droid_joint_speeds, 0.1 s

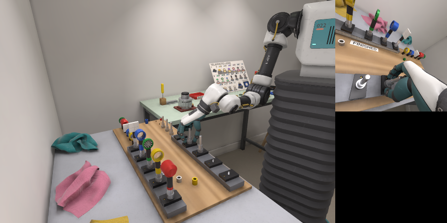R joints 15 5 86 -23 -76 50, 501 -345 62, 0 0 -100, 65 -76 0, 26, tips 15 26 125, 23 68 126, 6 67 125, -10 40 66, -21 39 59. Torso joints 442. Base. Camera 1096 114 459, -67 -66 -34, -69 72 -4

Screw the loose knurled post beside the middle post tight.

[0.02, -0.01, -0.02, -0.01, 0.01, 0.00, 0.84, 0.000, 0.000, 0.000, 0.000, 0.000, 0.000, 0.000, 0.000, 0.000, 0.000, 0.000, 0.000, 0.000, 0.000, 0.000, 0.000, 0.000, 0.000, 0.00]
